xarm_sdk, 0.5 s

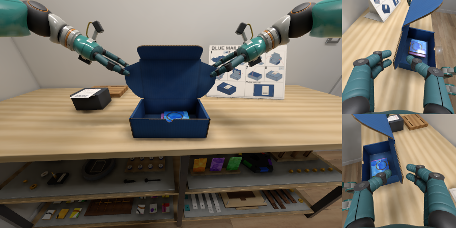R 622 -153 175, 18 80 -58, 97 -23 -1, 31, tips 0 -25 145, 12 24 147, -12 23 147. L 623 158 179, 17 -80 -57, -98 -21 0, 31, tips 0 25 146, 12 -24 146, -12 -24 147. Base. Head 0 30. Camera 199 0 248, 87 0 -50, 0 -100 0
right.set_servo_cartesian([622.2, -152.9, 175.4, -179.2, -54.8, 76.2])
right.set_gripper_position(210)
right.move_thumb(0.0, -24.7, 145.3)
right.move_index(11.5, 23.8, 146.6)
right.move_middle(-11.5, 23.5, 146.7)
left.set_servo_cartesian([622.8, 157.9, 179.5, 179.9, -55.0, -77.7])
left.set_gripper_position(210)
left.move_thumb(0.0, 24.6, 145.9)
left.move_index(11.5, -23.8, 146.3)
left.move_middle(-11.5, -23.6, 146.6)
base.move(0.0, 0.0, 0.0)
head.move(-0.1, 29.7)

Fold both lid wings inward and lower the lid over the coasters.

right.set_servo_cartesian([622.2, -152.8, 175.5, -179.2, -54.8, 76.2])
right.set_gripper_position(105)
right.move_thumb(0.0, -16.4, 145.3)
right.move_index(11.5, 15.2, 146.6)
right.move_middle(-11.5, 15.0, 146.8)
left.set_servo_cartesian([622.8, 158.0, 179.6, 179.9, -55.0, -77.7])
left.set_gripper_position(105)
left.move_thumb(0.0, 15.6, 145.3)
left.move_index(11.5, -17.0, 146.2)
left.move_middle(-11.5, -15.0, 146.6)
base.move(0.1, 0.1, 0.0)
